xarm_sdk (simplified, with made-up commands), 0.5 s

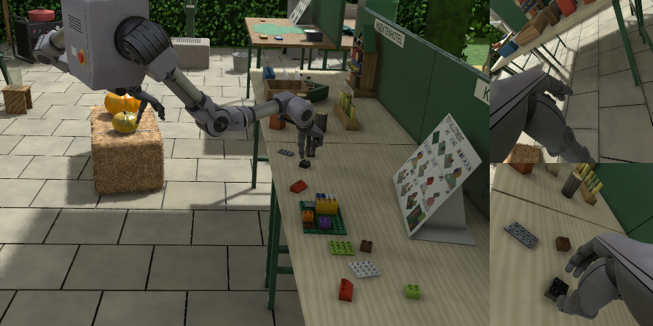R 670 -193 55, -1 0 -100, 92 39 -1, 38, tips 15 20 124, 23 73 125, 5 73 125, -11 40 67, -27 38 59. L 344 484 25, 0 0 -100, -100 0 0, 96, tips 15 12 123, 26 -105 124, 5 -106 125, -16 -106 122, -40 -102 103. Base. Camera -544 -1597 819, 51 76 -40, 84 -54 4
right.set_servo_cartesian([669.6, -193.4, 54.8, -179.7, 0.0, 113.0])
right.set_gripper_position(335)
right.move_thumb(15.0, 20.2, 124.0)
right.move_index(22.8, 73.0, 125.4)
right.move_middle(5.0, 73.1, 125.2)
right.move_ring(-11.3, 40.0, 66.6)
right.move_little(-27.1, 37.8, 59.2)
left.set_servo_cartesian([343.7, 483.6, 25.4, -180.0, 0.0, -90.0])
left.set_gripper_position(850)
left.move_thumb(15.0, 12.0, 123.1)
left.move_index(25.9, -105.4, 124.4)
left.move_middle(5.0, -106.2, 125.3)
left.move_ring(-16.1, -106.3, 121.7)
left.move_little(-39.7, -102.0, 103.2)
base.move(0.0, 0.0, 0.0)

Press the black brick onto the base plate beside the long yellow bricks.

right.set_servo_cartesian([671.0, -193.7, 52.6, -179.8, 0.0, 112.9])
right.set_gripper_position(334)
right.move_thumb(14.9, 19.6, 124.0)
right.move_index(22.7, 73.2, 125.5)
right.move_middle(5.0, 72.8, 125.2)
right.move_ring(-11.3, 40.0, 66.8)
right.move_little(-27.2, 38.0, 59.0)
left.set_servo_cartesian([343.7, 483.9, 25.3, -180.0, 0.0, -90.0])
